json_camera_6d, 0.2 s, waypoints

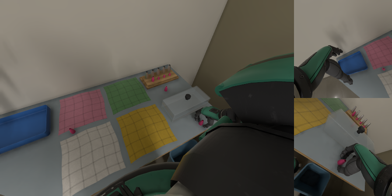R 298 132 648, -2 65 76, -52 -66 54, 33, tips 15 23 125, 24 71 126, 6 71 125, -10 40 66, -21 39 60. L -509 -31 298, -1 65 76, 58 63 -52, 96, tips 15 12 123, 21 -106 124, 4 -106 125, -13 -107 122, -28 -104 102. Base. Head -36 49. Camera 593, 2 -64 -77
{"right": {"position": [0.298, 0.132, 0.648], "rotation": [-0.856, 0.384, -0.346, -0.516, -0.661, 0.545], "gripper": 0.033, "thumb": [0.015, 0.023, 0.125], "index": [0.024, 0.071, 0.126], "middle": [0.006, 0.071, 0.125], "ring": [-0.010, 0.040, 0.066], "little": [-0.021, 0.039, 0.060]}, "left": {"position": [-0.509, -0.031, 0.298], "rotation": [0.814, -0.436, 0.384, 0.581, 0.627, -0.518], "gripper": 0.096, "thumb": [0.015, 0.012, 0.123], "index": [0.021, -0.106, 0.124], "middle": [0.004, -0.106, 0.125], "ring": [-0.013, -0.107, 0.122], "little": [-0.028, -0.104, 0.102]}, "base": [0.000, 0.000, 0.000], "head": [-0.621, 0.848]}

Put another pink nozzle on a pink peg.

{"right": {"position": [0.298, 0.132, 0.648], "rotation": [-0.858, 0.383, -0.343, -0.514, -0.660, 0.548], "gripper": 0.018, "thumb": [0.015, 0.031, 0.125], "index": [0.024, 0.061, 0.126], "middle": [0.006, 0.063, 0.126], "ring": [-0.010, 0.040, 0.066], "little": [-0.021, 0.039, 0.060]}, "left": {"position": [-0.509, -0.032, 0.297], "rotation": [0.813, -0.436, 0.385, 0.581, 0.629, -0.516], "gripper": 0.096, "thumb": [0.015, 0.012, 0.123], "index": [0.021, -0.106, 0.124], "middle": [0.004, -0.106, 0.125], "ring": [-0.013, -0.107, 0.122], "little": [-0.028, -0.104, 0.102]}, "base": [-0.001, 0.001, 0.001], "head": [-0.621, 0.848]}
